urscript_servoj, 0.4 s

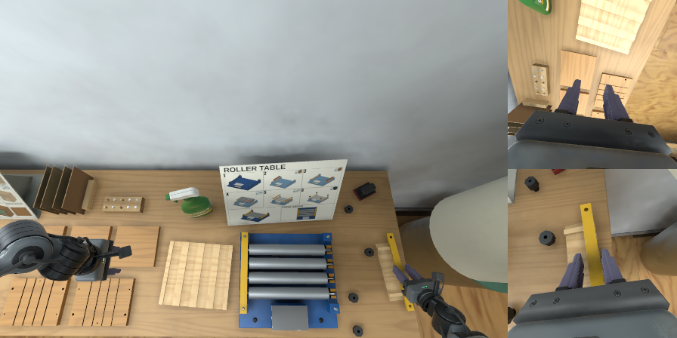R joints 1 58 -96 57 44 2 -91, 204 -538 39, 64 6 -77, 9 -100 -1, 35. L joints 74 84 -120 126 -51 -27 -147, 229 391 263, 0 1 -100, -100 0 0, 43. Torso joints 754. Base. Head 0 69. Camera 216 0 1011, 36 0 -93, 0 -100 0
servoj([0.0160, 1.0126, -1.6795, 0.9990, 0.7733, 0.0305, -1.5802]) # right
rq_move(159) # right
servoj([1.2922, 1.4723, -2.0973, 2.2053, -0.8984, -0.4699, -2.5602]) # left
rq_move(139) # left
set_torso([0.754])
set_base([0.000, 0.000, 0.0000])
set_head([0.0010, 1.1983])

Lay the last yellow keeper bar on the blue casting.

servoj([0.0097, 0.9787, -1.6713, 0.9446, 0.7706, 0.0444, -1.5668]) # right
